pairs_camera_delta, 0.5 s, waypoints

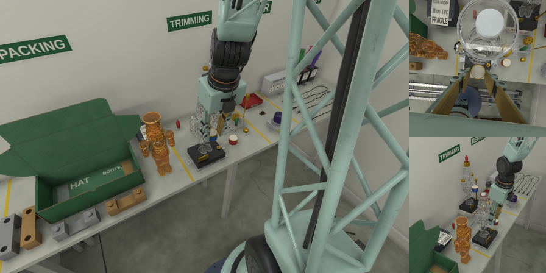R 33 -18 758, -8 58 81, 89 -33 32, 46. Camera 1486, 0 -70 -72

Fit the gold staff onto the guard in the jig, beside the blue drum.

position x=+0 y=-1 z=-1 grip=+12
